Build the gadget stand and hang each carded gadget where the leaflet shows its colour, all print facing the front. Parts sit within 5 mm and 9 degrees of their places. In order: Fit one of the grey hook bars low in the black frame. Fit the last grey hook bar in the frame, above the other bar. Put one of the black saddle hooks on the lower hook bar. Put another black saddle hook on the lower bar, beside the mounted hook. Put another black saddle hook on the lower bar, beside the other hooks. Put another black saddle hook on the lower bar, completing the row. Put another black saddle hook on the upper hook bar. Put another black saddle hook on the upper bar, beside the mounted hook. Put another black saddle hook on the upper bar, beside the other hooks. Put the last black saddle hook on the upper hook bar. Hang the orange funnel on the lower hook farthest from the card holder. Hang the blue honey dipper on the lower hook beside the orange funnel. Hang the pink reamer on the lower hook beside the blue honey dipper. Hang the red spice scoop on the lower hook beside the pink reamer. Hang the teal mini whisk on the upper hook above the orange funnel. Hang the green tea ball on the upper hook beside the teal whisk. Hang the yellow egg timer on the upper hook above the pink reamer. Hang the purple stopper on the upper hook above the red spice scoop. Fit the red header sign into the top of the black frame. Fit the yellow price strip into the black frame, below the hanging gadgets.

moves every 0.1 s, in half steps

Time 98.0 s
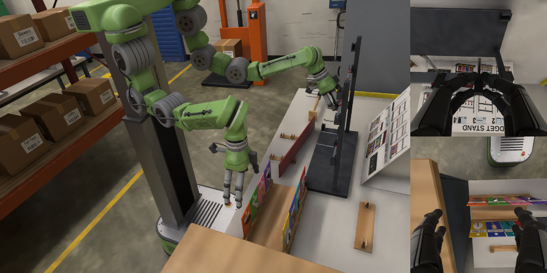C534 R499658407500600500545500589126t518426647i518574647m482574647r482426647e448615462 L612671518547585475546501589004t519511645i518491644m482485646r482515647e512631561

L498502502500500502500t500494498i500508497m500514495r500486494
Lt500495498
Lr500486495
Lt500503502i500496502m500505499r500495499
Lt500504502i500495502
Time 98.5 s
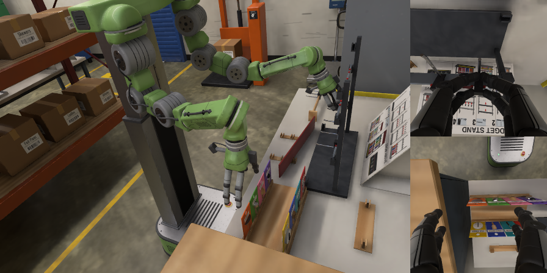C534 R499658408500600500545500589126t518426647i518574647m482574647r482426647e448615462 L612671518546585475546501589000t519509644i518495643m482485646r482515646e512630561

Lt500503501m500505498
Lt500498499i500502499m500510496r500490497
Lt500494497i500508496m500514494r500486494
Li500508497
Lt500497499i500505498r500486495
